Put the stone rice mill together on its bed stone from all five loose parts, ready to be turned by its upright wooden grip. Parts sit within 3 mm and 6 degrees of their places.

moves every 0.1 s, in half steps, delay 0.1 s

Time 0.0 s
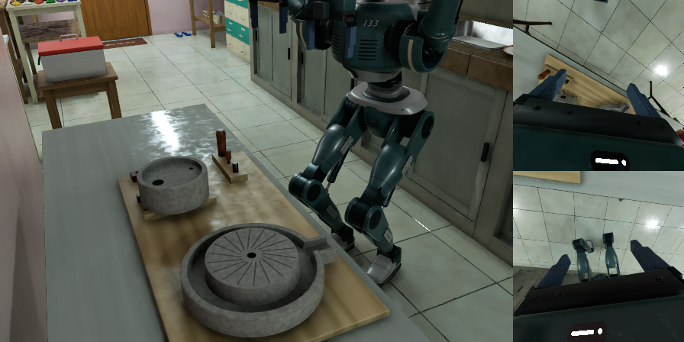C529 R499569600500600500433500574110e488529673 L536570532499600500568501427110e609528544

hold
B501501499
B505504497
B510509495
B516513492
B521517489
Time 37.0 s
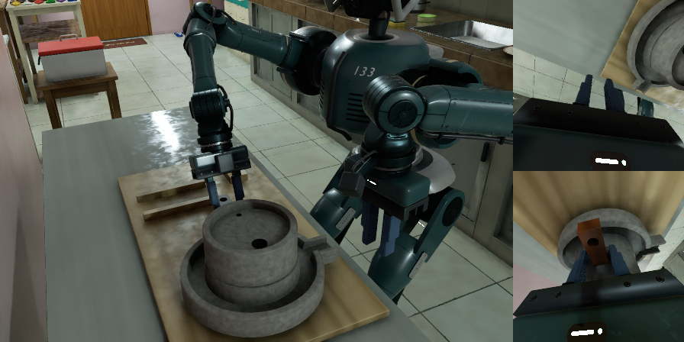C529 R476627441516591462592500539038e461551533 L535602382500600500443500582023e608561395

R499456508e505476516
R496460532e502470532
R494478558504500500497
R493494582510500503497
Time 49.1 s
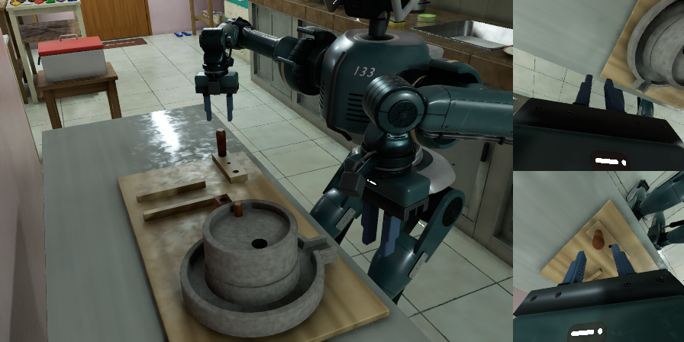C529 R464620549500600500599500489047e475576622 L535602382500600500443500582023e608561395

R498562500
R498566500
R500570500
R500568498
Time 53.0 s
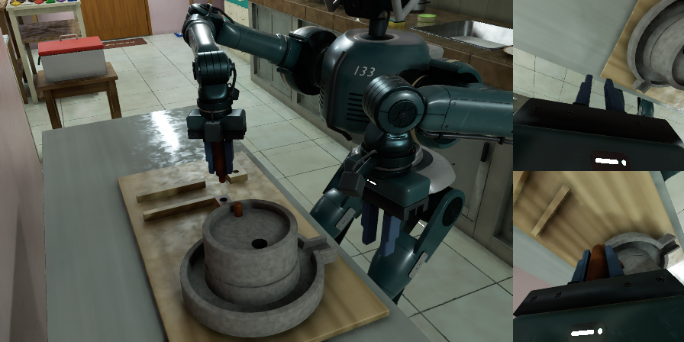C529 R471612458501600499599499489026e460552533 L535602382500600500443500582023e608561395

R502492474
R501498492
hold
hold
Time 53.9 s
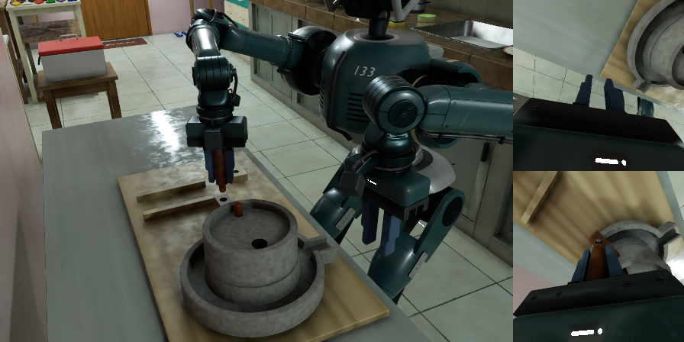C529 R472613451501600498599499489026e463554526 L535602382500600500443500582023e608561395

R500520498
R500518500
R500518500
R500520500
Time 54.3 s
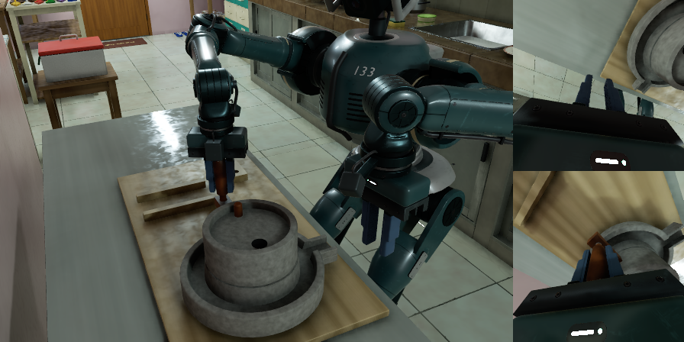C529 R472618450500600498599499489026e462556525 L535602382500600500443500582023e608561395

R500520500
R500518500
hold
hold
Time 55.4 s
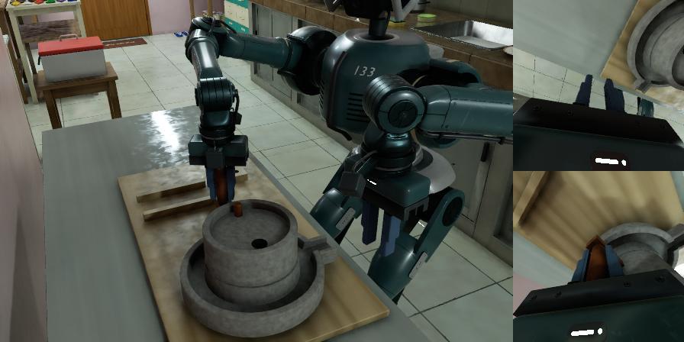C529 R472622450500600498599500488026e462558525 L535602382500600500443500582023e608561395

hold
hold
hold
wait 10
R498474500
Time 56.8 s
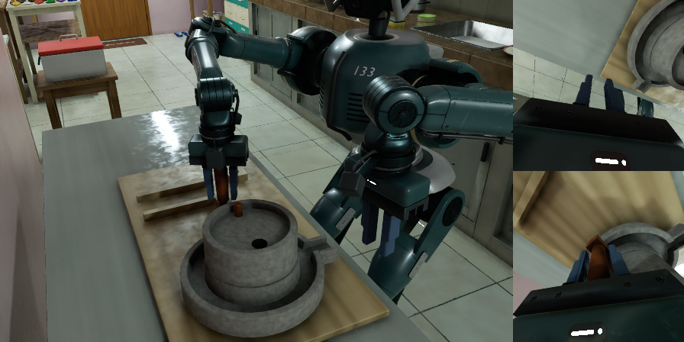C529 R472622450500600498599500488037e462558525 L535602382500600500443500582023e608561395

R498448500
R500430500
R502424502
R507426510e513460511
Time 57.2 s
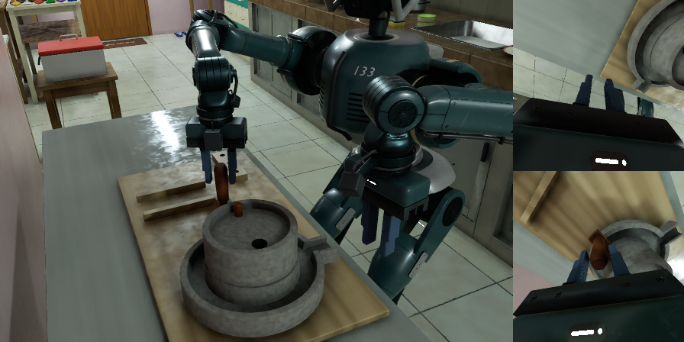C529 R472610450500600498599500488037e463554526 L535602382500600500443500582023e608561395

R516434525
R529452548
R542470569
R551482579
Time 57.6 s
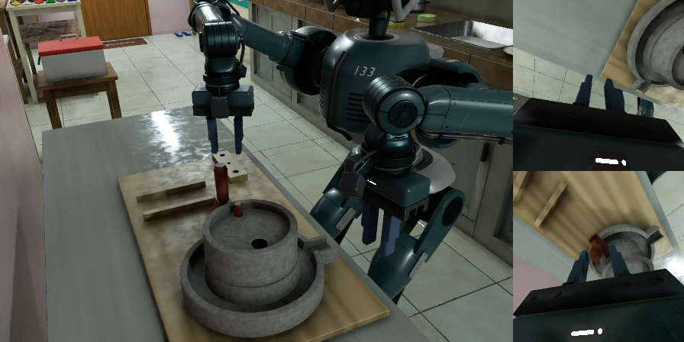C529 R476598458500600497599500488037e464546531 L535602382500600500443500582023e608561395

R553486584
R555490586
R555492586e498480562
R553492584e502480558
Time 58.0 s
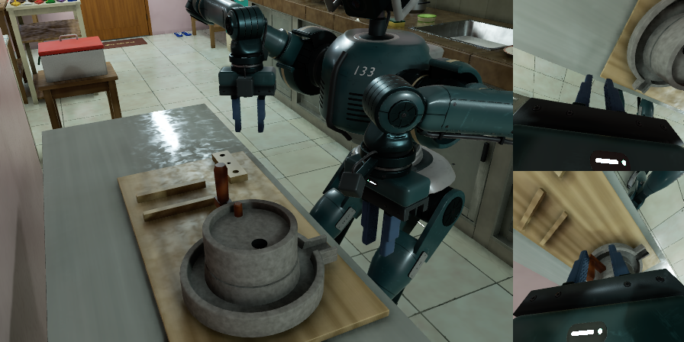C529 R488595476500600497599500488037e462541546 L535602382500600500443500582023e608561395

R549490577e503484552
R538494563e503490540
R527496544502500500500
R515498523
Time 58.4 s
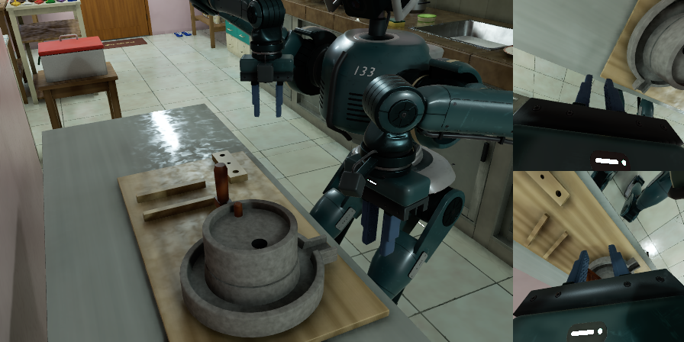C529 R497593491500600497599500488037e462537558 L535602382500600500443500582023e608561395

hold
hold
hold
hold
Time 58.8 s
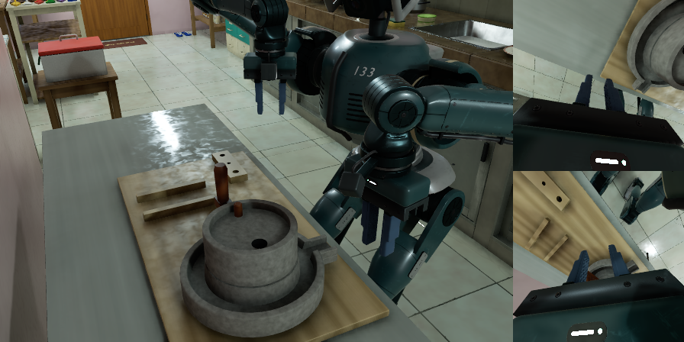C529 R498593493499600498599500489037e462537559 L535602382500600500443500582023e608561395

hold
hold
hold
hold
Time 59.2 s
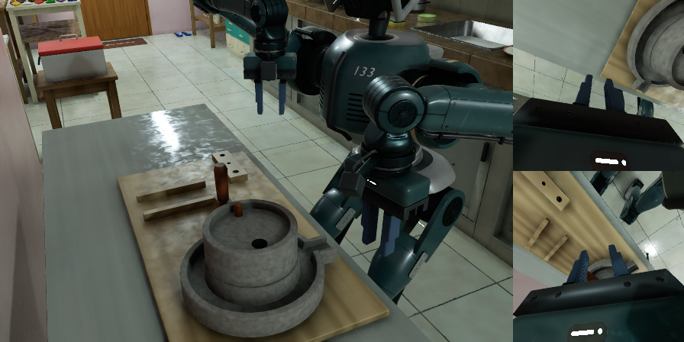C529 R498593493500600498599500489037e462537559 L535602382500600500443500582023e608561395

hold
hold
hold
hold
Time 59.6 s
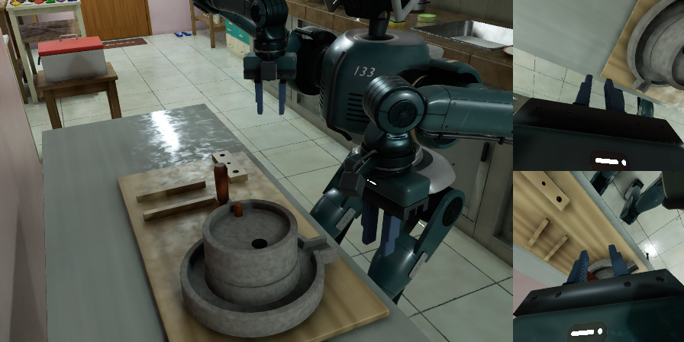C529 R498593493500600498599500489037e462537559 L535602382500600500443500582023e608561395

done
